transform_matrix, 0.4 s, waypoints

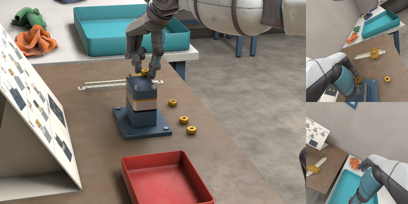R 545 -429 445, 0 0 -100, 100 0 0, 119, tips 21 -14 152, 30 130 154, 6 130 155. L 692 117 134, 1 1 -100, -59 81 0, 16, tips 21 -33 153, 23 -83 155, 8 -54 93. Camera 837 1342 585, -12 -91 -40, -99 13 1
right matrix: 0.001 1.000 0.003 0.545 1.000 -0.001 0.000 -0.429 0.000 0.003 -1.000 0.445; gripper: 0.119; thumb: 0.021 -0.014 0.152; index: 0.030 0.130 0.154; middle: 0.006 0.130 0.155
left matrix: -0.809 -0.588 0.009 0.692 -0.588 0.809 0.012 0.117 -0.015 0.005 -1.000 0.134; gripper: 0.016; thumb: 0.021 -0.033 0.153; index: 0.023 -0.083 0.155; middle: 0.008 -0.054 0.093

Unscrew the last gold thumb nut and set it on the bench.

right matrix: 0.001 1.000 0.003 0.545 1.000 -0.001 0.001 -0.429 0.001 0.003 -1.000 0.445
left matrix: -1.000 -0.024 0.004 0.692 -0.024 1.000 0.000 0.114 -0.004 0.000 -1.000 0.134; gripper: 0.015
